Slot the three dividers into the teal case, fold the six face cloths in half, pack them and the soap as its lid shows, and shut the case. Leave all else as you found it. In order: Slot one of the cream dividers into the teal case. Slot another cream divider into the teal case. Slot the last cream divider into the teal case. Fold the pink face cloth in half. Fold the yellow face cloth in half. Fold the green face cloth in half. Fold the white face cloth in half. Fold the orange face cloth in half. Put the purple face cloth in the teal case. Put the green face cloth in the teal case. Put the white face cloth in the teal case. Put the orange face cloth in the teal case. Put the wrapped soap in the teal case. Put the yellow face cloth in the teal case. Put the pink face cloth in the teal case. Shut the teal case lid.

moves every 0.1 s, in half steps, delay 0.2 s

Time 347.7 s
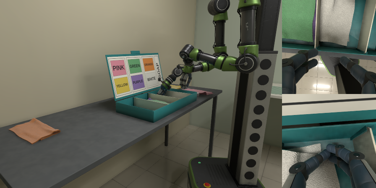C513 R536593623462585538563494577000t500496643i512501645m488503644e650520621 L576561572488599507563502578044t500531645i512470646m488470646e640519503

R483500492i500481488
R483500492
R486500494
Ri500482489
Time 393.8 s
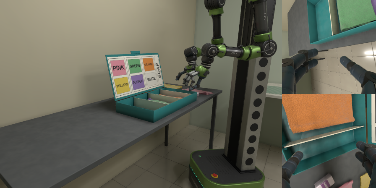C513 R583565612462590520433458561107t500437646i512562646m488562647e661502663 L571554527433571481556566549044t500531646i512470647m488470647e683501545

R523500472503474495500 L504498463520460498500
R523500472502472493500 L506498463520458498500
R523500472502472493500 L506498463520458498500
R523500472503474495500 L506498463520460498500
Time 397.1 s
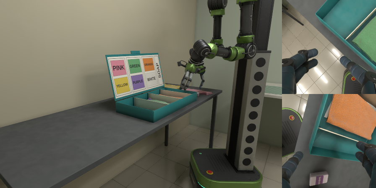C513 R598565612467594509410466525107t500437646i512562646m488562647e665504669 L556554529459589480504524597044t500531646i512470647m488470647e659504555

B499485424
B499486426
B499487431
B499488439
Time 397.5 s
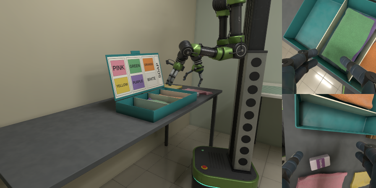C513 R603565633470594516417466545107t500437646i512562646m488562647e681504674 L544554562455589489525524594044t500531646i512470647m488470647e649504565

B499490449
B500493461
B500496474
B500498488
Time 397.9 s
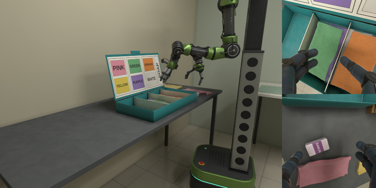C513 R610565647473594521425466557107t500437646i512562646m488562647e692504676 L540554586454589496539524589044t500531646i512470647m488470647e645504572

hold
hold
hold
hold
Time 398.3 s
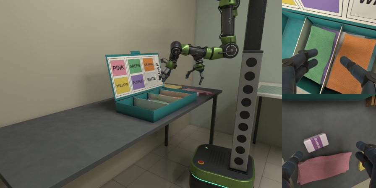C513 R611565649473594522427466559107t500437646i512562646m488562647e694504676 L539554589454589497541524588044t500531646i512470647m488470647e644504574

hold
R505510503496496495500
R506524505495490489500
R508544506490484482500
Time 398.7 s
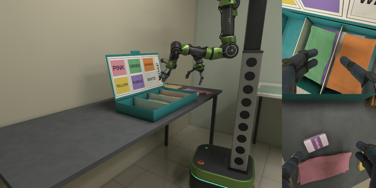C513 R611566649474594521426466558107t500437646i512562646m488562647e694504676 L540554589454589497541524588044t500531646i512470647m488470647e644504574

R510560505487478477500
R511572507484478475500
R512578507484482475500
R510574505488486481500
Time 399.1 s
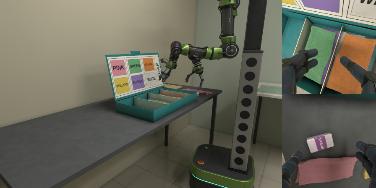C513 R612575650484598512416480551107t500437646i512562646m488562647e689505673 L539554589454589497541524588044t500531646i512470647m488470647e644504574

R509566502491492484500
R506558500493494490500
R504550501494498493500
R504540501497498497500
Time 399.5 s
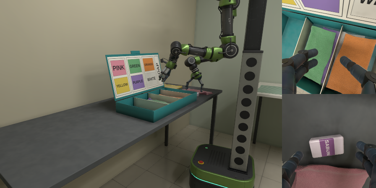C513 R614587650494600505412492547107t500437646i512562646m488562647e683505672 L539554589454589497541524588044t500531646i512470647m488470647e644504574

R502530501
hold
R502508499500500500500
hold
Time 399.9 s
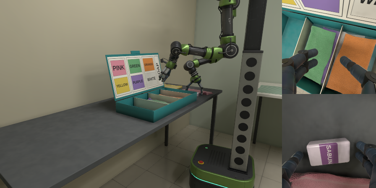C513 R614593650496600503411495546107t500437646i512562646m488562647e680505671 L539554589454589497541524588044t500531646i512470647m488470647e644504574

R502500499t500503499i500495500m500496500
Rt500504499m500495500
Rt500502500i500499500m500499500
Rt500508501i500493501m500493501
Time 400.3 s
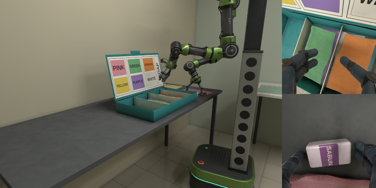C513 R614594650496600503411495546100t500441645i512558646m488558647e680505671 L539554589454589497541524588044t500531646i512470647m488470647e644504574

Rt500504500i500496500m500496500
Rt500504500i500495500m500495500
Rt500505500i500496500m500496500
Rt500516500i500488500m500488500
Rt500504500i500496500m500497500
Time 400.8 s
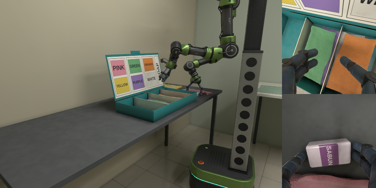C513 R614594650496600503411495546091t500446646i512554647m488554647e680505671 L539554589454589497541524588044t500531646i512470647m488470647e644504574

Rt500513499i500489500m500489500
Rt500502500i500498500m500499500
Rt500509500i500493500m500494500
Rt500515499i500489500m500489500
hold
Rt500514499
Rt500511499i500491500m500491500
Rt500508500i500492500m500493500
Rt500507500i500493500m500494500
Rt500509500i500491500m500492500
Rt500520497i500483499m500484499
Rt500532493i500474497m500474497
Rt500535492i500472496m500472496
R502498499t500533492
R502490499t500530494i500473497m500474497
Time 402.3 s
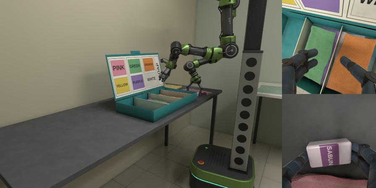C513 R614594650496600503411495546075t500455645i512548647m488548647e680505671 L539554589454589497541524588044t500531646i512470647m488470647e644504574

R502482499502500501500t500527495i500475497m500476497
R502470499504500505500t500525496i500477498m500477498
R502458499506502507500t500524496i500478498m500478498
R496444493507504508500t500524497i500479498m500479498
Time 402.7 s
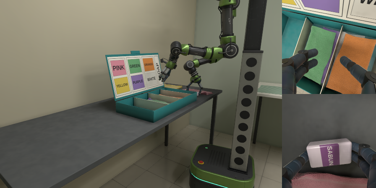C513 R614591650495600504411493546076t500455645i512548647m488548647e681505671 L539554589454589497541524588044t500531646i512470647m488470647e644504574

R485434486507506510500t500523497
R472432475508508512500
R459434466506510513500m500480498
R448442459505512511500
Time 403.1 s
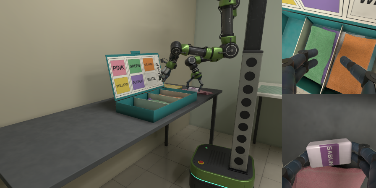C513 R612581649489599509414486548076t500455645i512548647m488548647e684505672 L540554589454589497541524588044t500531646i512470647m488470647e644504574

R440452453505512509500
R435470448502512506500
R432484445499512502500
R430494446496510499500
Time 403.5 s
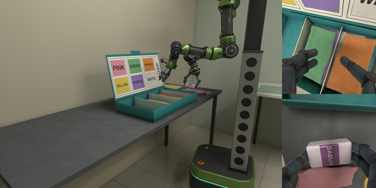C513 R601573641484598513418480554076t500455645i512548647m488548647e677505670 L539554589454589497541524588044t500531646i512470647m488470647e644504574

R430496446494510495500
R430498446492508494500
R430500446492508494500
R433510451489506491500
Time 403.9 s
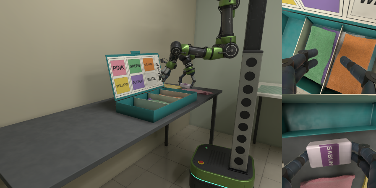C513 R589572631487599511421483559076t500455645i512548647m488548647e663503665 L539554589454589497541524588044t500531646i512470647m488470647e644504574

R441522457488504489500
R459532473488502489500
R476534484491500492500
R491524497494500495500
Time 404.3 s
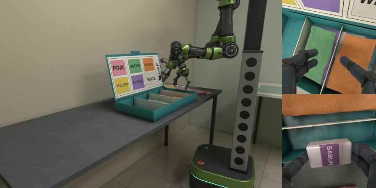C513 R578576623494600505422492562076t500455645i512548647m488548647e647498659 L539554589454589497541524588044t500531646i512470647m488470647e644504574

hold
R502502501
hold
hold
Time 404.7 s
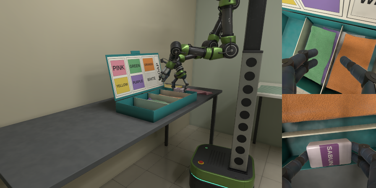C513 R577579623496600503422495562076t500455645i512548647m488548647e643496659 L539554589454589497541524588044t500531646i512470647m488470647e644504574

R502512499
R502528499
R502542501
R502548501
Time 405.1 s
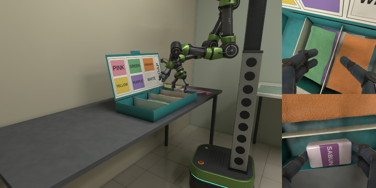C513 R577581623496600503422495562076t500455645i512548647m488548647e643496658 L539554589454589497541524588044t500531646i512470647m488470647e644504574

R504546501
R502540501
R504532501
R502522501
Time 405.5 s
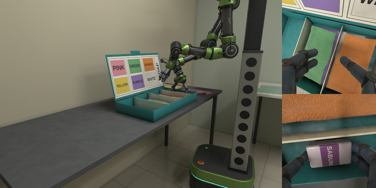C513 R577590623496600503422495562076t500455645i512548647m488548647e638494657 L539554589454589497541524588044t500531646i512470647m488470647e644504574

R502514501
R502508501
hold
hold
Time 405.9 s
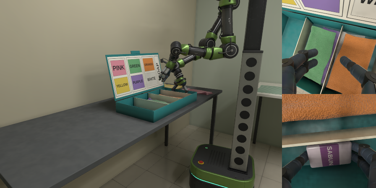C513 R577593623496600503422495562076t500455645i512548647m488548647e636492656 L539554589454589497541524588044t500531646i512470647m488470647e644504574

R502500499t500523497i500481498m500481498
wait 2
Rt500517499i500485500m500486500
Rt500506500i500495500m500495500
Rt500499500i500501500m500501500
Rt500498500i500502500m500502500
Rt500497500i500503500m500503500
Rt500497500i500503500m500503500
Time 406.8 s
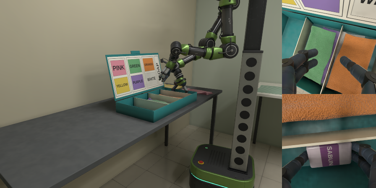C513 R577593623496600503422495562080t500453645i512550646m488550646e636492656 L539554589454589497541524588044t500531646i512470647m488470647e644504574

Rt500497500i500503500m500503500
Rt500496500i500500501m500500501
Rt500495500i500501500m500501500
Rt500493500i500504500m500504500
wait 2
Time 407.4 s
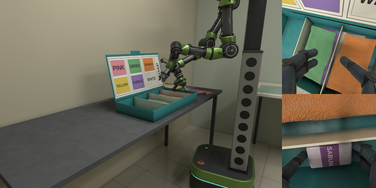C513 R577593623496600503422495562091t500446645i512553647m488553647e636492656 L539554589454589497541524588044t500531646i512470647m488470647e644504574

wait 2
R502498501t500498500i500502500m500502500
R502490501
R502480501
R502466499501500502500
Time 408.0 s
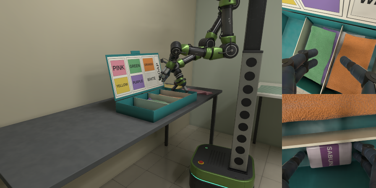C513 R577593623496600503422495562099t500441645i512557647m488557647e636492656 L539554589454589497541524588044t500531646i512470647m488470647e644504574

R502454499503500503500
R504442501504500505500
R504434501507500508500
R504432501507500508500
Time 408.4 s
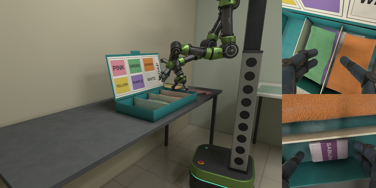C513 R577586623494600504422493562100t500441645i512558647m488558647e641495658 L539554589454589497541524588044t500531646i512470647m488470647e644504574

R504438501507500508500
R502458501
R502478499503500503500
hold
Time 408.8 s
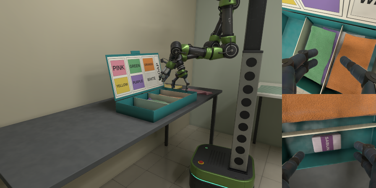C513 R577575623490599508423487562100t500441645i512558647m488558647e648498659 L539554589454589497541524588044t500531646i512470647m488470647e644504574

hold
hold
R509486516501504502500t500503500i500497500m500497500 L509496502
R518472532501508504500t500507501i500495501m500495501 L516496506
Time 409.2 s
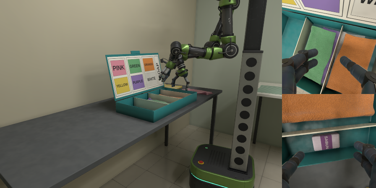C513 R577575623489599508423486562100t500441645i512558647m488558647e648498659 L539554589454589497541524588044t500531646i512470647m488470647e644504574

R529458556502516508500t500504500i500497500m500497500 L529494512
R537450575503522510500t500506500i500496500m500496500 L539494520
R541452590501530510500t500516500i500488500m500488500 L547494526501502498500
R540458599499534511500t500505500i500496500m500496500 L551496533502506493500
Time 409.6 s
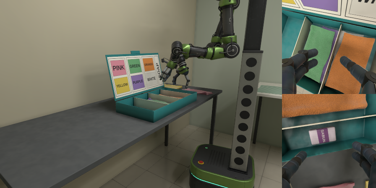C513 R580569630486599510428483568090t500446645i512554647m488554647e657502664 L543553591454589497541524588044t500531646i512470647m488470647e648503573

R538468599498538509500t500502500i500496500m500496500 L553496537504510486500
R533474597497540509500t500507500i500494500m500494500 L549496540504514480500
R527478592497540509500t500519497i500486499m500486499 L550498542508516477500
R524482589497540509500t500504500i500496500m500496500 L549498544507518475500
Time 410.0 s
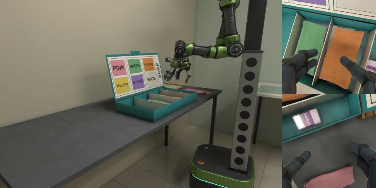C513 R586563645483598512443481580077t500454646i512547647m488547647e668504669 L551553596459591500545521587044t500531646i512470647m488470647e651502572

R522484589497540509500t500499500i500498500m500498500 L552498547509518474500
R521486592496542507500t500496501i500498500m500498500 L553498551507518475500
R521486598496542507500i500497500m500497500 L554498557506514479500
R518486603496542507500t500503500i500496500m500496500 L556498563504512484500
